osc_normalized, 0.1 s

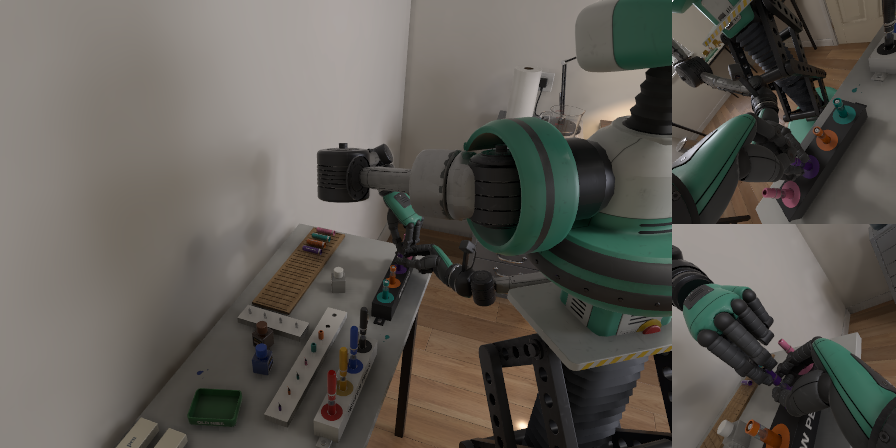R 422 197 74, 45 87 -21, 89 -46 1, 6, tips 15 35 124, 23 56 126, 6 57 125, -10 43 56, -22 42 51. L 424 197 110, -1 -1 -100, 86 51 -2, 0, tips 28 -53 119, 24 -58 126, 5 -45 120, -10 -43 56, -22 -42 51. Base. Camera -552 608 840, 82 -21 -54, -24 -97 0

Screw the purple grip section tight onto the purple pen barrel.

[0.000, 0.000, 0.000, 0.000, 0.000, 0.000, 1.00, -0.007, -0.039, 0.022, 0.004, 0.024, 0.014, 0.001, 0.016, 0.009, 0.000, 0.000, 0.000, 0.000, 0.000, 0.000, 0.000, 0.000, 0.000, 0.000, 0.000, 0.000, 1.00, 0.008, 0.013, 0.007, 0.000, 0.000, 0.000, 0.000, 0.000, 0.000, 0.000, 0.000, 0.000, 0.000, 0.000, 0.000, 0.000, 0.000, 0.000]
